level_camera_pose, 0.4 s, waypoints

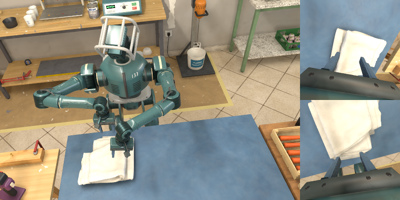R -309 1121 865, -1 100 -5, -100 -1 -2, 59. L -224 1122 706, -22 98 -2, -97 -22 -11, 60. Base. Camera 1289, -4 72 70, 100 6 0
R423780466499600495400499498059 L444780427478598498403478489060 B500500500

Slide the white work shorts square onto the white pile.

R441784469481598497403480489059 L447786425481598498403481489060
